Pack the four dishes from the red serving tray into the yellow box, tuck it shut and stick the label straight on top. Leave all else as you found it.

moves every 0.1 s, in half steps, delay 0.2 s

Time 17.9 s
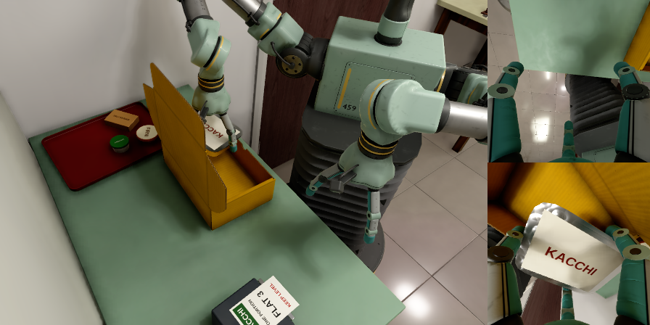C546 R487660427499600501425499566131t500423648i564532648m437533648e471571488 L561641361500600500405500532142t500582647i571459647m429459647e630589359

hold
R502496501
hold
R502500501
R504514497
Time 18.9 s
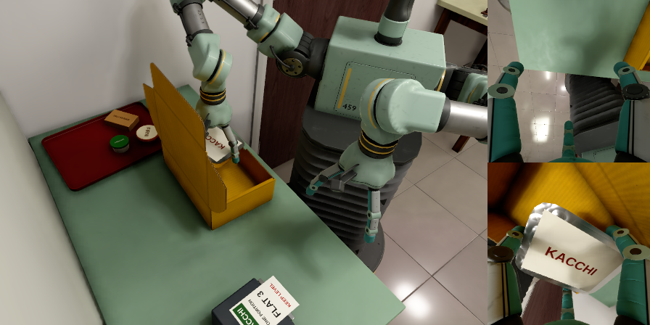C546 R488669425500600500425500566131t500423648i564532648m437533648e467575483 L561640361500600500405500532142t500582647i571459647m429459647e630589359

R504562502t500506502i488497502m510495502
R504546502
R502534501
R502524501
R502514501
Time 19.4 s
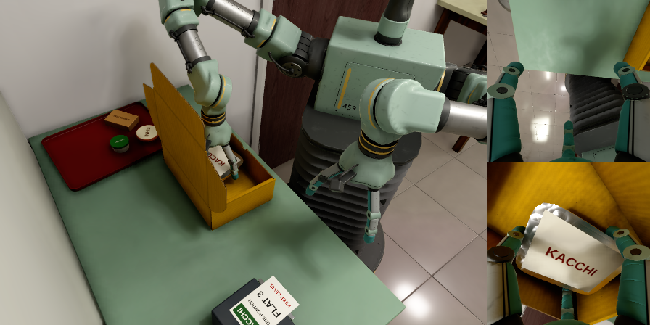C546 R488683425500600500425500566131t500424648i563533648m436533648e463582475 L561640361500600500405500532142t500582647i571459647m429459647e631589359

Ri489495502m512496502
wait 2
Rt500504501i493497502m508497502
Rt500501501i498499501m502499501
Rt500499500i501501500m499500500
Rt500498500i501501500m498501500
Rt500497500i502502501m498501501
Rt500495499i505503500m496503500
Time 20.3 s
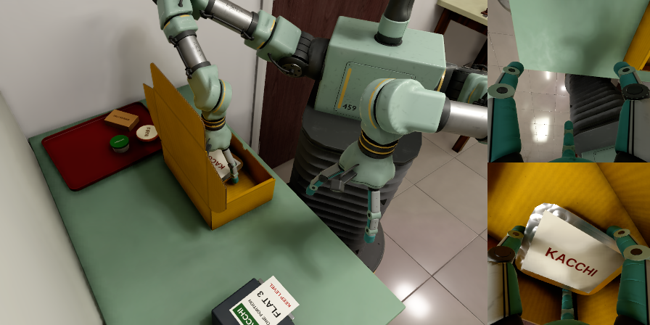C546 R488685425500600500425500566137t500421648i566535647m433534647e462583475 L561640361500600500405500532142t500582647i571459647m429459647e630589359

Rt500489495i510508497m491508497
Rt500492495i510509495m491510495
Rt500496497i505506496m494507496
Ri501502498m499503498
Rm501500500
hold
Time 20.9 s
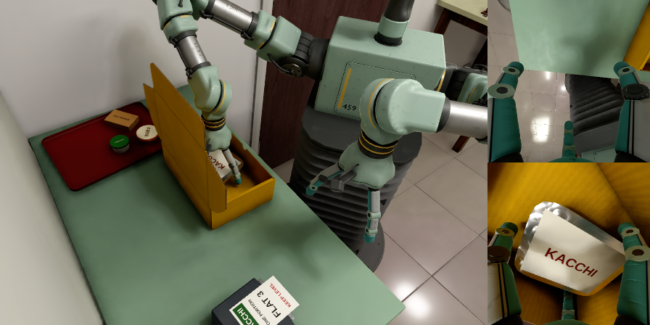C546 R488686425500600500425500566142t500411643i576544644m423544643e462583474 L560640361500600500405500532142t500582647i571459647m429459647e630589359

R502492501t500501500
R502478501
R502456501
R501428503
R504406502
R504394502
